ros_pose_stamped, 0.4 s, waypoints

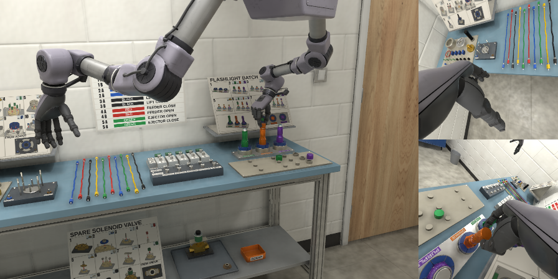R 352 -471 1009, -1 -1 -100, 26 97 -1, 13, tips 14 27 124, 22 65 126, 5 44 67, -11 40 59, -27 38 54. L 492 451 1140, -37 -5 -93, -93 -7 37, 96, tips 15 12 123, 26 -105 124, 5 -106 125, -16 -106 122, -40 -102 103. Base. Camera -441 945 1402, 60 -75 -28, -79 -61 -3
right_pose: {position: {x: 0.3524, y: -0.4710, z: 1.0088}, orientation: {x: -0.129, y: -0.992, z: 0.005, w: 0.005}}
right_gripper: {position: 0.0127}
right_thumb: {thumb_x: 0.0137, thumb_y: 0.0267, thumb_z: 0.1239}
right_index: {index_x: 0.0220, index_y: 0.0648, index_z: 0.1256}
right_middle: {middle_x: 0.0050, middle_y: 0.0439, middle_z: 0.0674}
right_ring: {ring_x: -0.0114, ring_y: 0.0397, ring_z: 0.0591}
right_little: {little_x: -0.0271, little_y: 0.0376, little_z: 0.0541}
left_pose: {position: {x: 0.4917, y: 0.4511, z: 1.1404}, orientation: {x: 0.723, y: -0.665, z: -0.120, w: 0.145}}
left_gripper: {position: 0.0960}
left_thumb: {thumb_x: 0.0150, thumb_y: 0.0120, thumb_z: 0.1231}
left_index: {index_x: 0.0259, index_y: -0.1054, index_z: 0.1244}
left_middle: {middle_x: 0.0050, middle_y: -0.1062, middle_z: 0.1253}
left_ring: {ring_x: -0.0161, ring_y: -0.1063, ring_z: 0.1217}
left_little: {little_x: -0.0397, little_y: -0.1020, little_z: 0.1032}
base: {forward: 0.0000, left: 0.0000, turn_left: 0.000}

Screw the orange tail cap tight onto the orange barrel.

right_pose: {position: {x: 0.3485, y: -0.4745, z: 1.0077}, orientation: {x: -0.525, y: -0.851, z: 0.001, w: 0.003}}
right_gripper: {position: 0.0000}
right_thumb: {thumb_x: 0.0167, thumb_y: 0.0380, thumb_z: 0.1211}
right_index: {index_x: 0.0210, index_y: 0.0524, index_z: 0.1215}
right_middle: {middle_x: 0.0050, middle_y: 0.0439, middle_z: 0.0636}
right_ring: {ring_x: -0.0114, ring_y: 0.0407, ring_z: 0.0570}
right_little: {little_x: -0.0272, little_y: 0.0389, little_z: 0.0516}
left_pose: {position: {x: 0.4916, y: 0.4513, z: 1.1407}, orientation: {x: 0.722, y: -0.666, z: -0.120, w: 0.142}}
base: {forward: 0.0000, left: 0.0001, turn_left: 0.000}
